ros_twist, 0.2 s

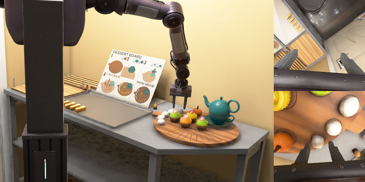R 313 -661 63, 23 -8 -97, 30 95 0, 46. L 513 188 591, 0 0 -100, 0 100 0, 110. Base. Camera -1384 -116 665, 94 -17 -29, -16 -99 5

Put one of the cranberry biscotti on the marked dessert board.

right_twist: {linear: {x: 0.017, y: 0.113, z: 0.074}, angular: {x: -0.01, y: -0.02, z: 0.48}}
right_gripper: {position: 0.046}
left_twist: {linear: {x: -0.002, y: 0.000, z: 0.001}, angular: {x: 0.00, y: 0.00, z: 0.00}}
left_gripper: {position: 0.110}
cmd_vel: {linear: {x: 0.000, y: 0.000}, angular: {z: 0.00}}
